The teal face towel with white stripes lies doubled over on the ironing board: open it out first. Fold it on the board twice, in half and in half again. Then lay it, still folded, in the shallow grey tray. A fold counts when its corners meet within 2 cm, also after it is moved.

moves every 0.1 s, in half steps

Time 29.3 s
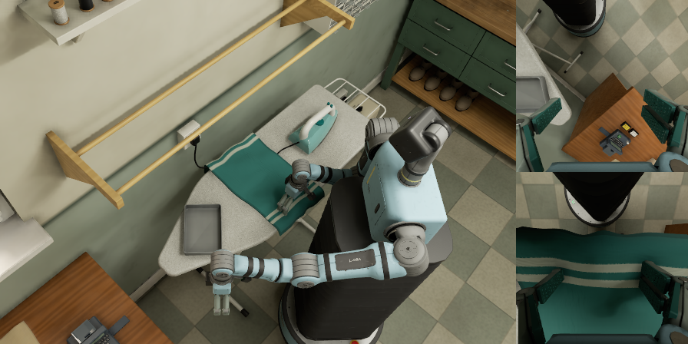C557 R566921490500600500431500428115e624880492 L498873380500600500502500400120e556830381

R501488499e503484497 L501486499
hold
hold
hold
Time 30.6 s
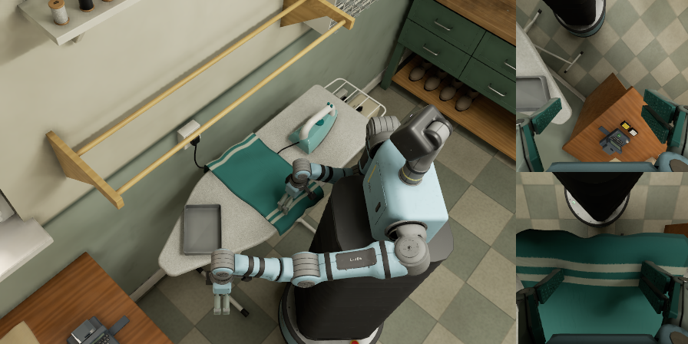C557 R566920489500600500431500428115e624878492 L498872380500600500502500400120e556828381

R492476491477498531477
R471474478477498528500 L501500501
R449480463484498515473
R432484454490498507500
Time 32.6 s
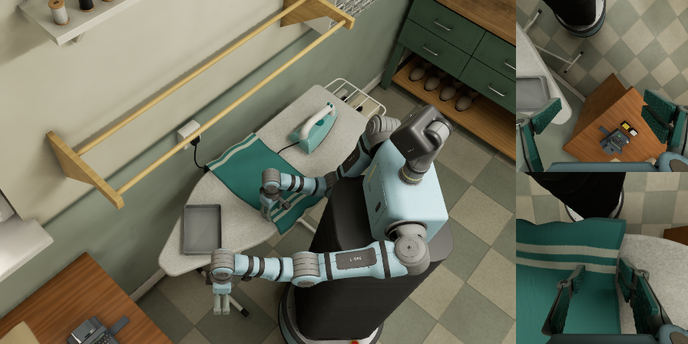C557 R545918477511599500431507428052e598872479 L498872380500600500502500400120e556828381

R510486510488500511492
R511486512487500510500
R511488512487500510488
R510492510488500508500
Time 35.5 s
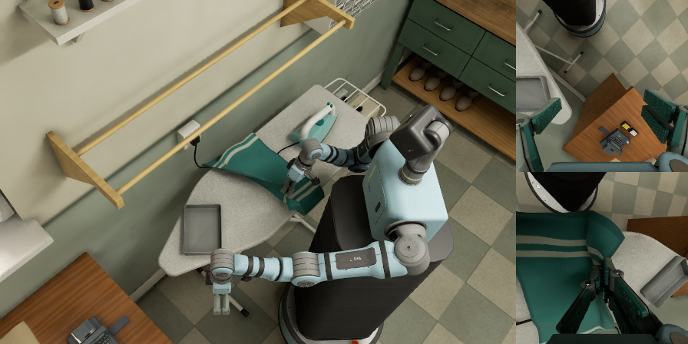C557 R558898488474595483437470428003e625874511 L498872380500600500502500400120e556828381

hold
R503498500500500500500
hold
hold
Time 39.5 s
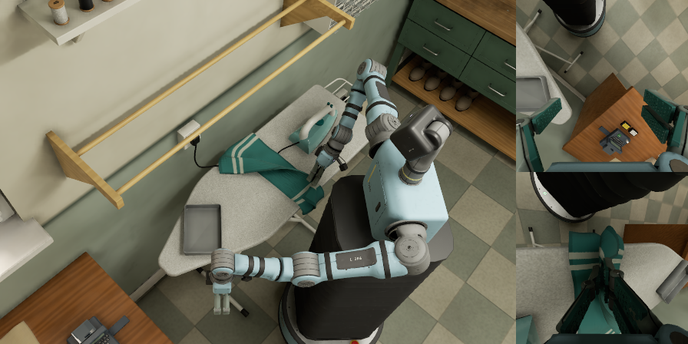C557 R585904505468591473441458431003e627814562 L498872380500600500502500400120e556828381

hold
hold
hold
hold
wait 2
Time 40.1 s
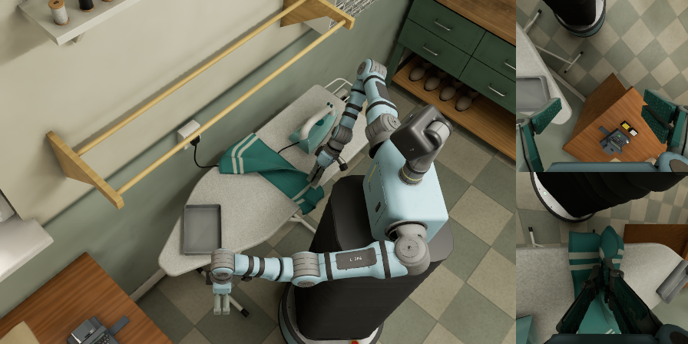C557 R585904505468591473441458431003e627814562 L498872380500600500502500400120e556828381

R505512511503502494500
R512526522503504489500
R514532526505504485500
R512530524505504485500
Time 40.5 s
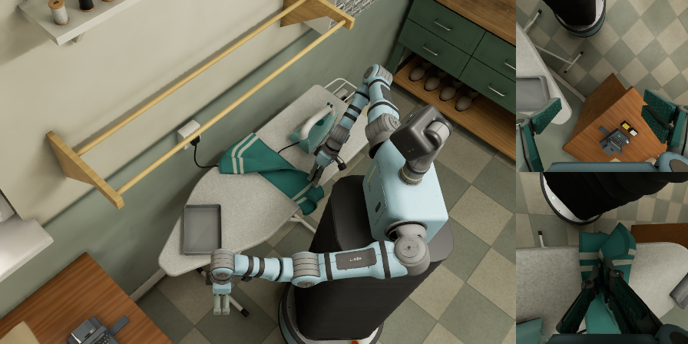C557 R587909509474594476436465431003e633819560 L498872380500600500502500400120e556828381

R509526521506502486500
R505526520509500489500
R501524518510500490500
R498522516510500490500
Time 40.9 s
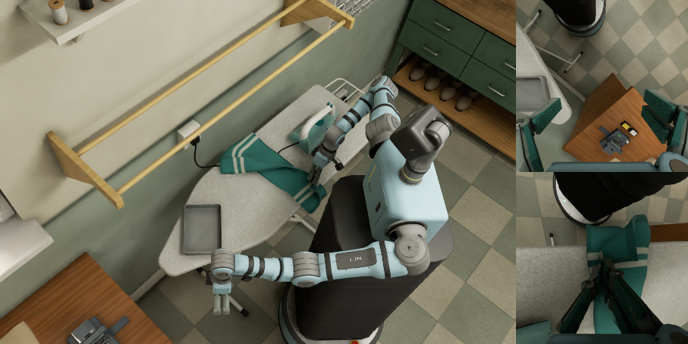C557 R588914513482596480434473430003e641829556 L498872380500600500502500400120e556828381

R500514511
hold
hold
hold
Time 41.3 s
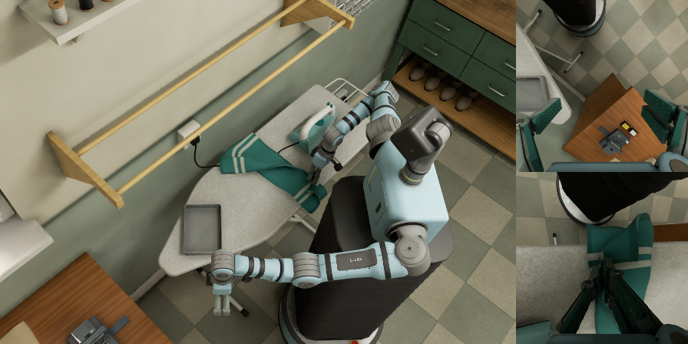C557 R587915513483597481433475430003e642833554 L498872379500600500502500400120e556828381

hold
hold
hold
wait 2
R505502511504502499514
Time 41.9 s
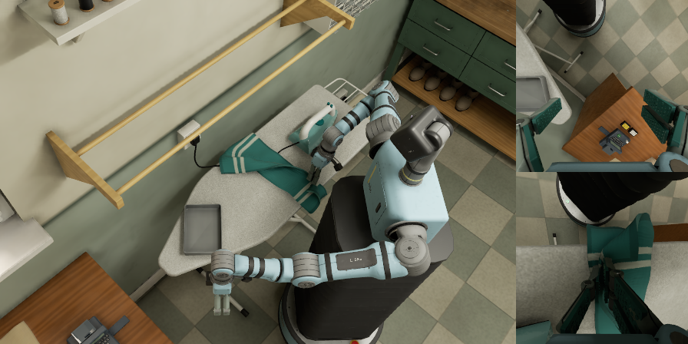C557 R587915513483597481433475430003e642833554 L498872379500600500502500400120e556828381

R511498517504502499532
R514498520503500500500
R511492514503500500533
R498476504506500494500
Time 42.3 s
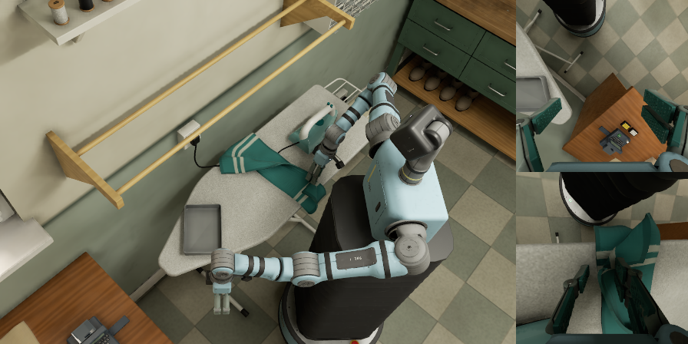C557 R589914516483597483433476430049e638825558 L498872380500600500502500400120e556828381

R484460498513500490506
R469458494517500486500
R459466483520500484505
R454474472522500488500
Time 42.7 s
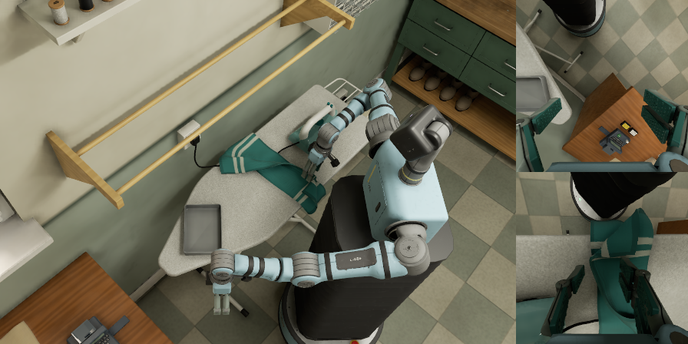C557 R585907516490599492431488429057e637838553 L498872380500600500502500400120e556828381

R456480468523500495500
R471486478
R489494488
R497500497503500500500
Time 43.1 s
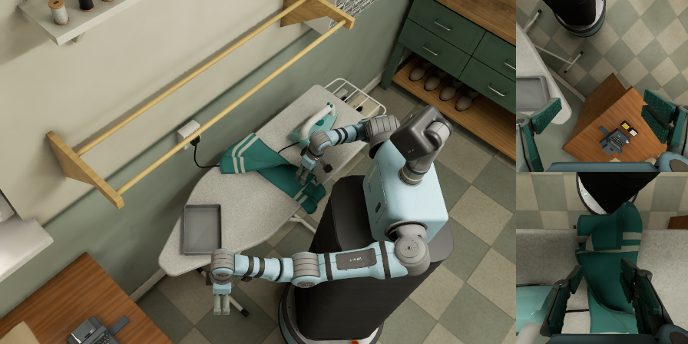C557 R578904511494600504431499428060e634861534 L498872380500600500502500400120e556828381

hold
hold
hold
hold
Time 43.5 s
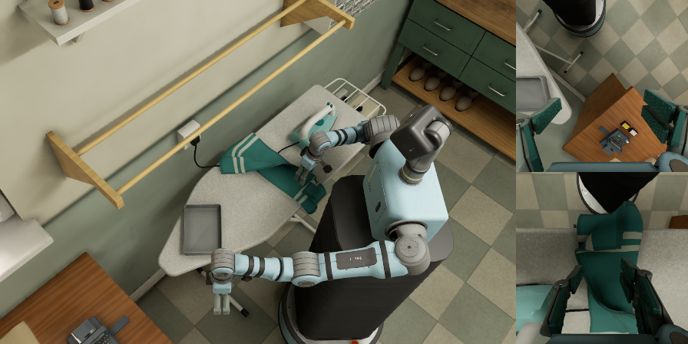C557 R578904511494600504431499428060e634862533 L498872380500600500502500400120e556828381

R506506489500522506508
R510512479501542510517
R515516472500552514500
R516518474498552513512
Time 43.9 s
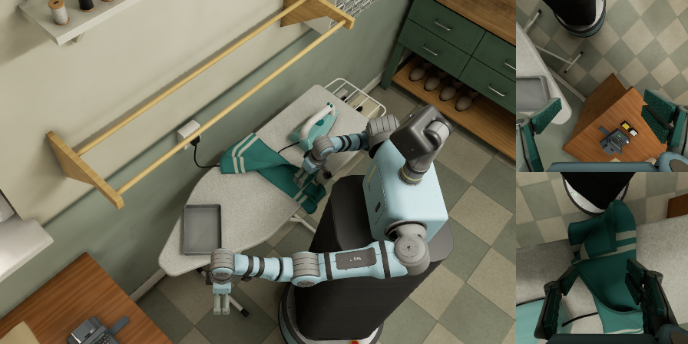C557 R579906508490599506416495446077e639866525 L498872380500600500502500400120e556828381

R515518475494554508500
R513518476490554501510
R510518476486552500500
R509520478486548497500
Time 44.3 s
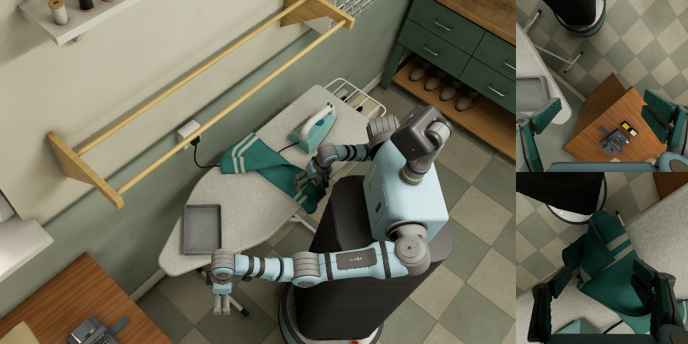C557 R582910503489599504402490482095e644869516 L498872380500600500502500400120e556828381

R505530487488530484500
R499540496491512473500
R497534500495500477500
R500518500500498492500
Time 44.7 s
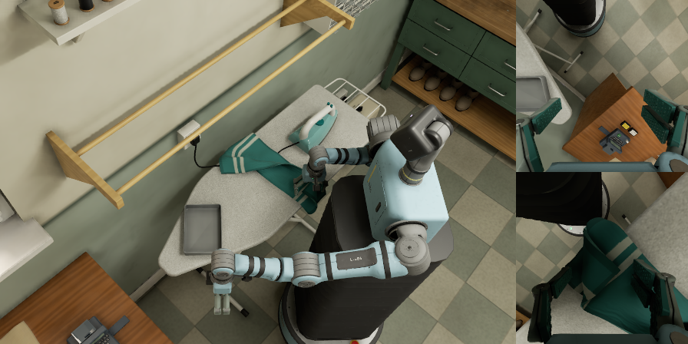C557 R583917501503600499400503496095e639872513 L498872380500600500502500400120e556828381

R511506500
R521500499501500501497
R525498501
R521496502500500500490
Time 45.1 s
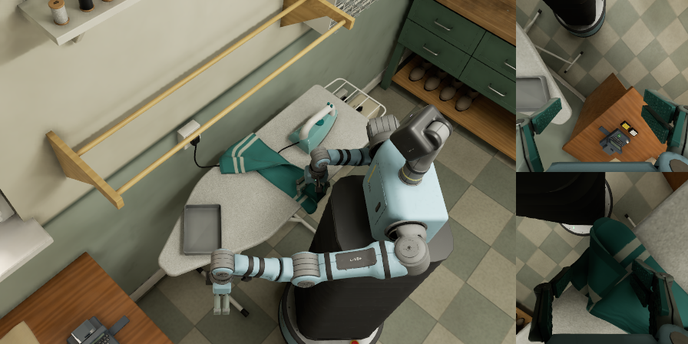C557 R586918501503600500400503496092e642871513 L498872380500600500502500400120e556828381

R516488502497500497500
R511480503493500496492
R510476502490500496500
R510476502490500496500
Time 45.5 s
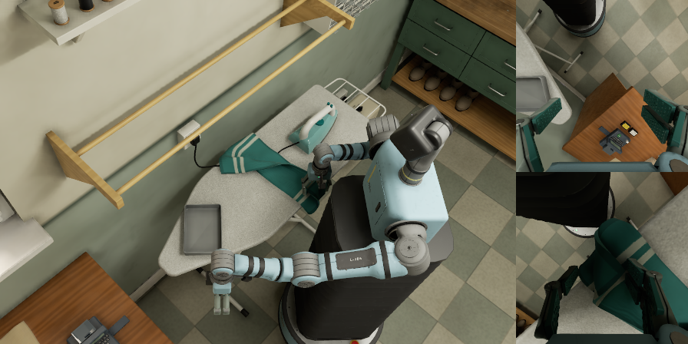C557 R588915501504600497400504496077e643868520 L498872380500600500502500400120e556828381

R507484502
hold
hold
R499500499
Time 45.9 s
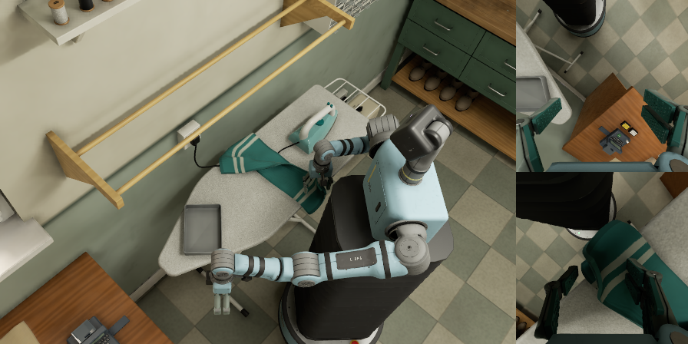C557 R590912502506600494400506496077e642866524 L498872380500600500502500400120e556828381

hold
hold
hold
hold
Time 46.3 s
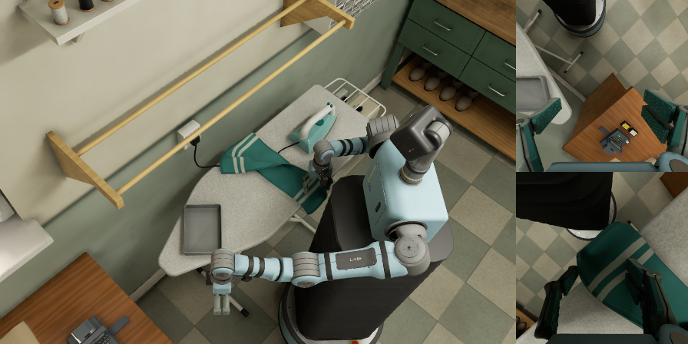C557 R589912501506600494400506496077e642866524 L498872380500600500502500400120e556828381

hold
hold
hold
hold
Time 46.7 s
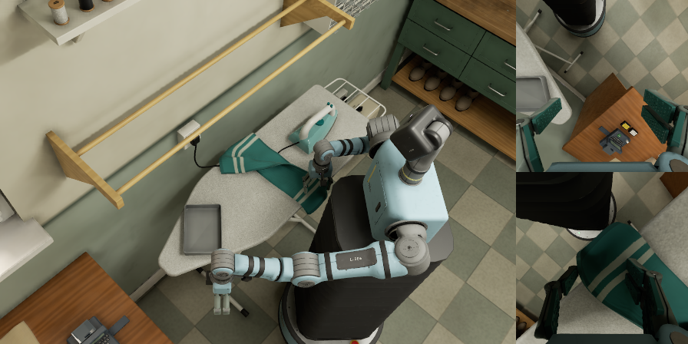C557 R589912501506600494400506496077e642866524 L498872380500600500502500400120e556828381

hold
hold
R464482520505478511496
R430464539514456523492
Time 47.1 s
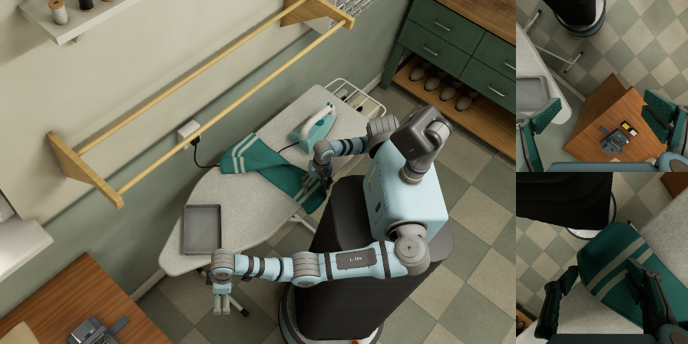C557 R587911503504600495400503491076e641866525 L498872380500600500502500400120e556828381

R408458543518448527500
R404462536518452524500
R399464530516456523500
R399466522514462520500
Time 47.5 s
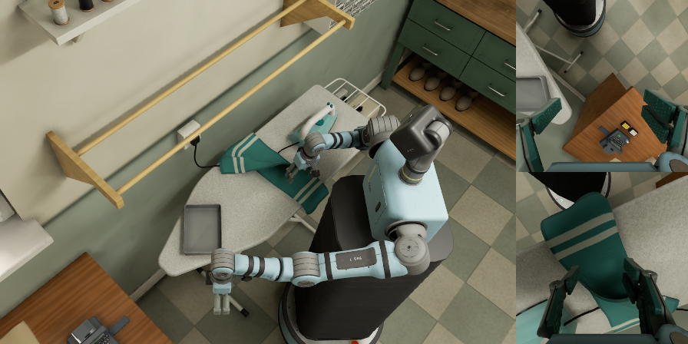C557 R568903511487599505410490457069e628866528 L498872380500600500502500400120e556828381

R395466517512464519500
R395468514514464517496
R394470513515466519500
R392470511514468517496
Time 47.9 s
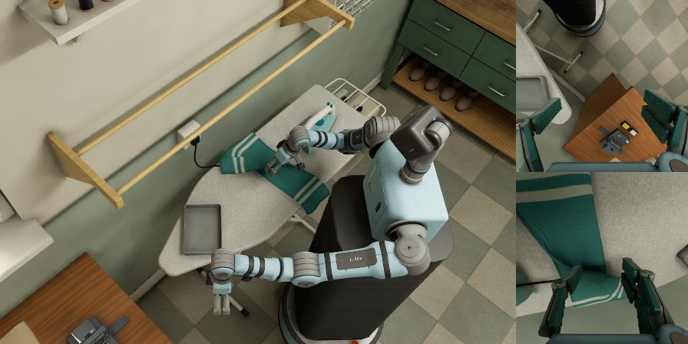C557 R549897514475597508424486437065e613868524 L498872380500600500502500400120e556829381

R392470511510478513500
R389470511504490507500
R388472510497498497500
R384472508495500489496
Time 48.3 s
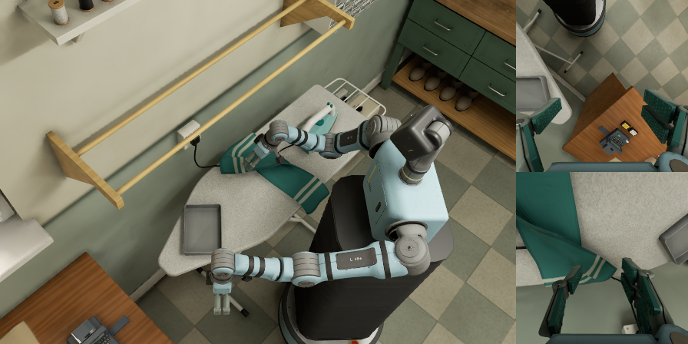C557 R526892516469595508433485427064e593865517 L498872380500600500502500400120e556829381

R384472508495500483500
R392472506495500480500
R432480501496498487500
R475490499
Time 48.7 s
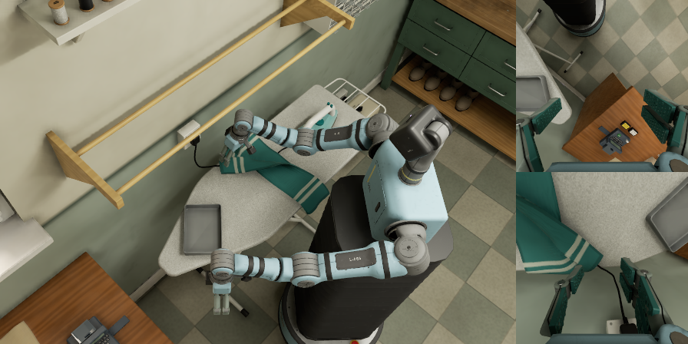C557 R503887518485599503432492428060e569849510 L497872380500600500502500400120e557829381

R497496500
hold
hold
hold
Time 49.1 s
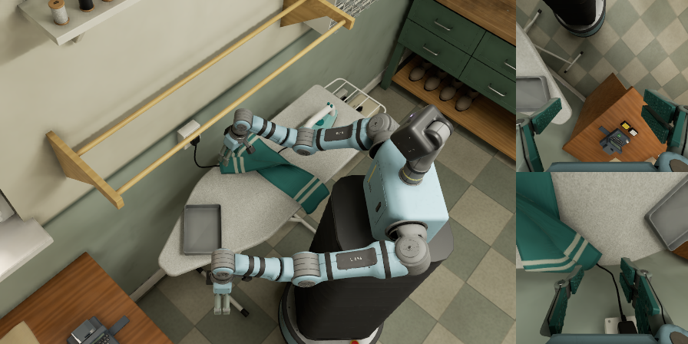C557 R503886518483599504432491427060e569849509 L498872380500600500502500400120e556828381

R499504499 L499504499
R499516499e500516500 L499516499e500516500
R500532500e500534500 L500532500e500534500
R503550500e500550500 L501550501e500550500
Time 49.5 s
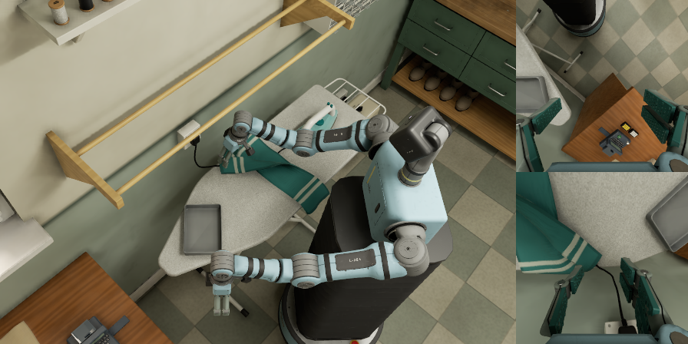C557 R503890518483599504432491427060e569852509 L498876380500600500502500400120e557831381

R500554500e501552499 L501556501e500552500
R500548500e500546500 L500548500e500546500
R500544500e500544500 L500544500e500544500
R500538500e500542500 L500538500e500542500
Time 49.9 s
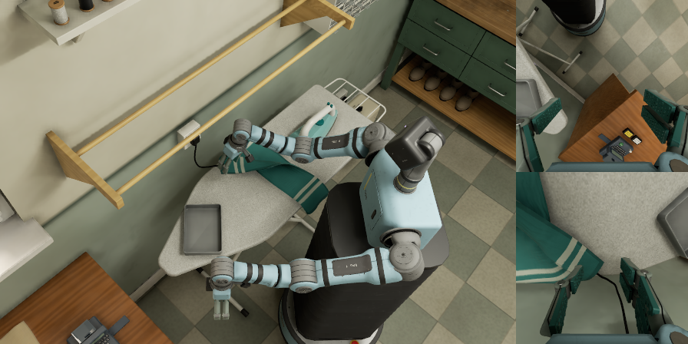C557 R503901518483599504432491427060e569862509 L498886380500600500502500400120e557842381

R500532500e497540500 L500532500e500540500
R500520500e496530501 L501520499e497530500
hold
hold
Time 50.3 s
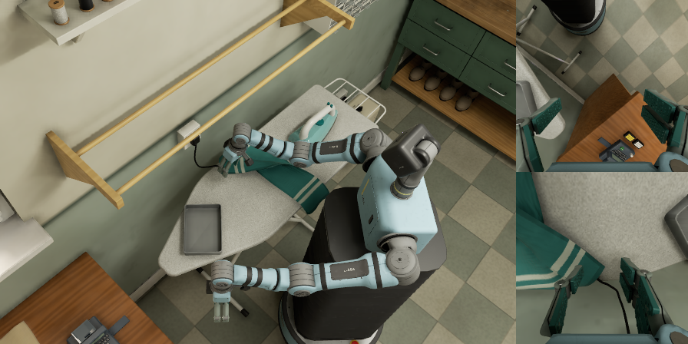C557 R503905518483598504432491427060e569869509 L498891380500600500502500400120e556848381

hold
hold
R501504501501498499512
R491514514509486495500
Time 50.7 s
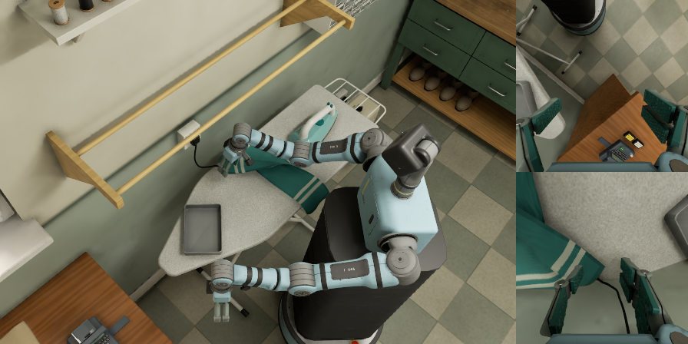C557 R503905518483599504432491427060e569868509 L498891380500600500502500400120e556847381

R482526528517472489523
R479532533522464485500
R479532533523464486500
R487534521516476493500
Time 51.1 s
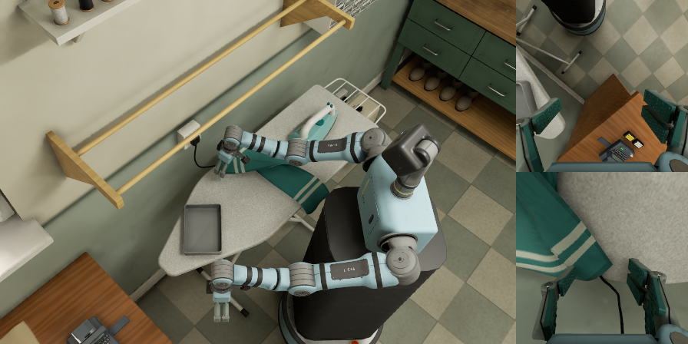C557 R499910524490599512447505415083e563861507 L498891380500600500502500400120e556848381

R494534508
R500530503
R501522501
R500518500
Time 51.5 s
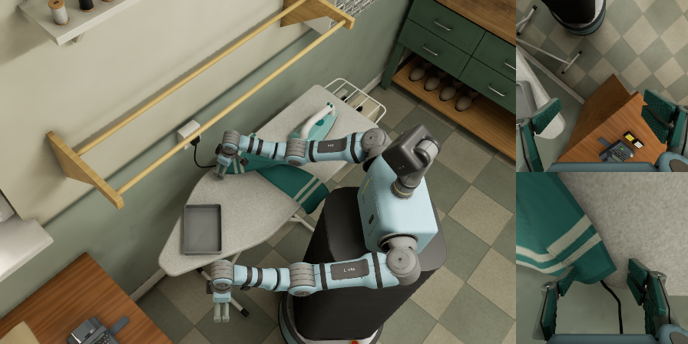C557 R498917526491598516453510412083e562861506 L498891380500600500502500400120e556848381

R500514500500500500489
R503506503501500499500
R507502510503500497478
R509502519504500496500
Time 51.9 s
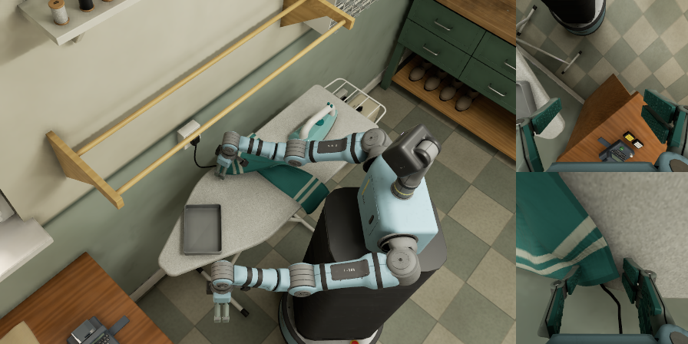C557 R498918525491598516454510412061e562861506 L498891379500600500502500400120e556848381

R511502520503500494495
R509498519499500496500
R508492517494500497494
R507486516490500501500
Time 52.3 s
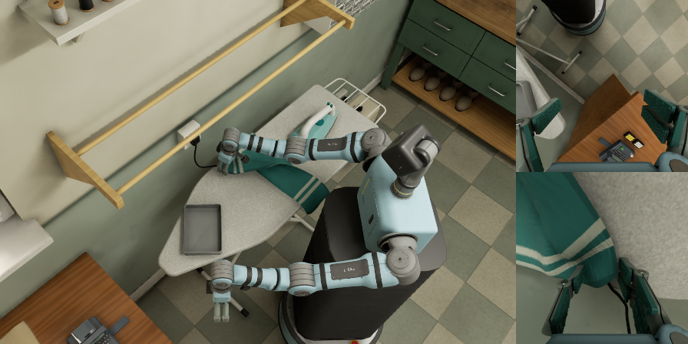C557 R500918529494599515454511412054e562860508 L498891380500600500502500400120e556848381

R505484511489500503500
R504490507 L501500499
R503496503497500500500
hold
